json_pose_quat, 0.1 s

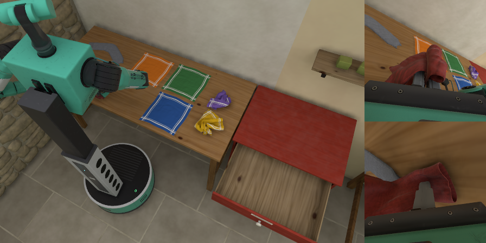R 378 198 819, 16 55 -82, -23 -79 -57, 0. L 424 254 1015, 84 -48 -25, -35 -83 44, 5. Base. Camera -537 -849 2385, 48 20 -85, 34 -94 -4
{"right": {"position": [0.378, 0.198, 0.819], "rotation": [0.298, -0.944, 0.134, -0.040], "gripper": 0.000}, "left": {"position": [0.424, 0.254, 1.015], "rotation": [0.291, 0.789, -0.023, 0.540], "gripper": 0.005}, "base": [0.000, 0.000, 0.000]}

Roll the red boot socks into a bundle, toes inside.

{"right": {"position": [0.377, 0.198, 0.818], "rotation": [0.297, -0.945, 0.134, -0.040]}, "left": {"position": [0.421, 0.257, 1.025], "rotation": [0.296, 0.783, -0.022, 0.546], "gripper": 0.000}}
